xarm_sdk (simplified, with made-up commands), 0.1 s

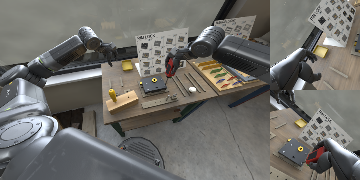R 532 -6 205, 0 0 -100, 80 59 0, 36, tips 14 19 124, 21 69 125, 5 70 125, -12 71 122, -27 67 109. L 516 354 173, 0 0 -100, -100 -1 0, 46, tips 15 -17 124, 23 -77 125, 6 -77 126, -10 -40 66, -22 -39 59. Base. Head 21 51. Camera 97 29 558, 53 23 -81, 36 -93 -2
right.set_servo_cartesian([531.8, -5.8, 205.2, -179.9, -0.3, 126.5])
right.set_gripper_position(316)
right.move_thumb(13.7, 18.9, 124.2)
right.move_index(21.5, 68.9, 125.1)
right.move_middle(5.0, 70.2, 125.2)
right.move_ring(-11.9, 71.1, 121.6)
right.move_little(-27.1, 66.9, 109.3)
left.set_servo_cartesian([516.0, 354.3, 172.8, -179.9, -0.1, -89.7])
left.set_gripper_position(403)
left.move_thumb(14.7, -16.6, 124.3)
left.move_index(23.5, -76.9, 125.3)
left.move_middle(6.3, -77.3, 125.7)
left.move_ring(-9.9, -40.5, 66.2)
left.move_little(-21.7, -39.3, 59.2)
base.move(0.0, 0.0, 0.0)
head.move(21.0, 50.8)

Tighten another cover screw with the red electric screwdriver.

right.set_servo_cartesian([532.2, -6.1, 206.1, -179.8, -0.3, 126.5])
right.set_gripper_position(183)
right.move_thumb(18.4, 59.9, 109.2)
right.move_index(20.4, 46.5, 117.1)
right.move_middle(5.1, 57.3, 120.3)
right.move_ring(-11.5, 63.1, 119.7)
right.move_little(-27.0, 66.8, 109.3)
left.set_servo_cartesian([516.0, 354.4, 172.7, -180.0, -0.1, -89.7])
left.set_gripper_position(404)
left.move_thumb(14.6, -16.8, 124.3)
left.move_index(23.4, -77.0, 125.3)
left.move_middle(6.3, -77.2, 125.7)
left.move_ring(-9.9, -40.5, 66.4)
left.move_little(-21.0, -39.7, 58.6)
base.move(0.0, 0.2, 0.0)
